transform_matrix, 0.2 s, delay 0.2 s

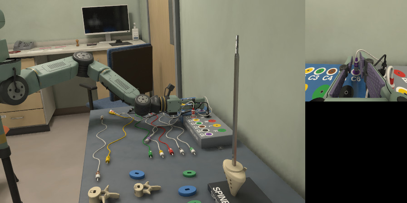R 965 40 841, 100 3 -6, 3 -100 1, 19. Base. Camera 608 -1082 1221, 13 94 -30, 99 -16 -6
matrix: 0.064 0.028 0.998 0.965 0.015 -1.000 0.027 0.040 0.998 0.013 -0.065 0.841; gripper: 0.019
base: 0.000 0.000 0.000

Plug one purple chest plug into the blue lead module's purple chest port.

matrix: 0.070 0.028 0.997 0.965 0.012 -1.000 0.028 0.040 0.997 0.010 -0.070 0.841; gripper: 0.000
